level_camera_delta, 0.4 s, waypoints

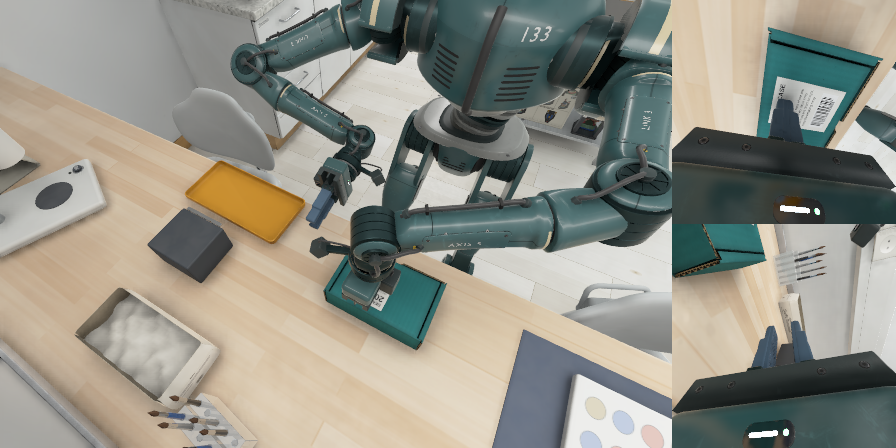R -72 551 375, -48 20 -85, -10 -98 -17, 21. L 33 574 223, 0 100 0, 51 0 86, 0. Base. Camera 646, -4 83 55, 100 5 0

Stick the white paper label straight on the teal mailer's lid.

R487499501500500500505 L510494519500500500500
